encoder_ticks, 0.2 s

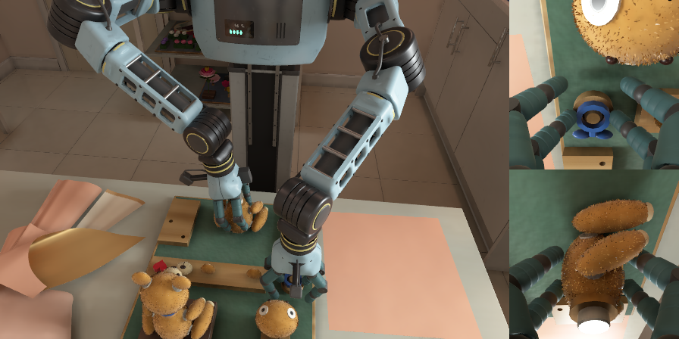R joints 100 17 -125 95 -75 47 68, 437 -6 58, -3 21 -98, -100 -2 3, 53, tips 18 -35 131, 19 34 131, -19 35 131, -19 -35 131. L joints 88 10 -121 49 -70 65 -55, 590 119 37, 0 0 -100, 0 -100 0, 46, tips 19 31 131, 19 -31 131, -19 -24 131, -19 23 131. Torso joints 675. Base. Camera 991 93 676, -75 -8 -66, -11 99 0
3183,2239,630,3128,1195,2580,2819,53,18,-35,131,19,34,131,-19,35,131,-19,-35,131,3044,2163,676,2606,1248,2789,1425,46,19,31,131,19,-31,131,-19,-24,131,-19,23,131,675,0,0,2048

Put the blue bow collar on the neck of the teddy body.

3220,2268,647,3159,1216,2610,2813,53,18,-35,131,19,34,131,-19,34,131,-19,-35,131,3044,2163,676,2608,1248,2788,1426,46,19,31,131,19,-32,130,-19,-11,127,-19,10,127,675,0,0,2048
